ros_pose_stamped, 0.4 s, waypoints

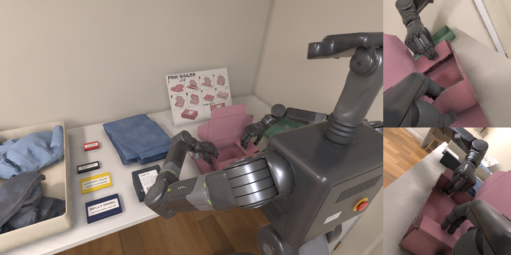R 446 -166 57, 2 20 -98, 6 98 20, 37, tips 15 20 124, 23 71 125, 6 71 124, -10 40 62, -21 39 56. L 445 45 23, -4 -27 -96, -4 96 -26, 0, tips 18 -41 123, 25 -53 126, 8 -53 126, -10 -42 56, -21 -41 51. Base. Camera -254 503 791, 74 -36 -57, -41 -91 5
right_pose: {position: {x: 0.4464, y: -0.1663, z: 0.0574}, orientation: {x: 0.033, y: 0.994, z: 0.102, w: 0.007}}
right_gripper: {position: 0.0366}
right_thumb: {thumb_x: 0.0149, thumb_y: 0.0197, thumb_z: 0.1239}
right_index: {index_x: 0.0234, index_y: 0.0713, index_z: 0.1251}
right_middle: {middle_x: 0.0062, middle_y: 0.0713, middle_z: 0.1243}
right_ring: {ring_x: -0.0096, ring_y: 0.0401, ring_z: 0.0621}
right_little: {little_x: -0.0209, little_y: 0.0391, little_z: 0.0563}
left_pose: {position: {x: 0.4452, y: 0.0447, z: 0.0229}, orientation: {x: 0.019, y: -0.991, z: 0.134, w: 0.023}}
left_gripper: {position: 0.0000}
left_thumb: {thumb_x: 0.0175, thumb_y: -0.0414, thumb_z: 0.1230}
left_index: {index_x: 0.0247, index_y: -0.0527, index_z: 0.1259}
left_middle: {middle_x: 0.0082, middle_y: -0.0532, middle_z: 0.1256}
left_ring: {ring_x: -0.0101, ring_y: -0.0417, ring_z: 0.0559}
left_little: {little_x: -0.0214, little_y: -0.0414, little_z: 0.0506}
base: {forward: 0.0000, left: 0.0000, turn_left: 0.000}

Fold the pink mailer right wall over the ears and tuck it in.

right_pose: {position: {x: 0.4464, y: -0.1676, z: 0.0506}, orientation: {x: 0.033, y: 0.999, z: 0.027, w: 0.001}}
right_gripper: {position: 0.0364}
right_thumb: {thumb_x: 0.0150, thumb_y: 0.0207, thumb_z: 0.1240}
right_index: {index_x: 0.0235, index_y: 0.0734, index_z: 0.1251}
right_middle: {middle_x: 0.0062, middle_y: 0.0727, middle_z: 0.1251}
right_ring: {ring_x: -0.0096, ring_y: 0.0411, ring_z: 0.0596}
right_little: {little_x: -0.0210, little_y: 0.0403, little_z: 0.0540}
left_pose: {position: {x: 0.4428, y: 0.0469, z: 0.0100}, orientation: {x: 0.021, y: -0.991, z: 0.129, w: 0.040}}
left_thumb: {thumb_x: 0.0186, thumb_y: -0.0669, thumb_z: 0.1107}
left_index: {index_x: 0.0194, index_y: -0.0348, index_z: 0.1174}
left_middle: {middle_x: 0.0050, middle_y: -0.0386, middle_z: 0.1170}
left_ring: {ring_x: -0.0100, ring_y: -0.0417, ring_z: 0.0565}
left_little: {little_x: -0.0212, little_y: -0.0412, little_z: 0.0513}
base: {forward: 0.0001, left: 0.0001, turn_left: 0.000}
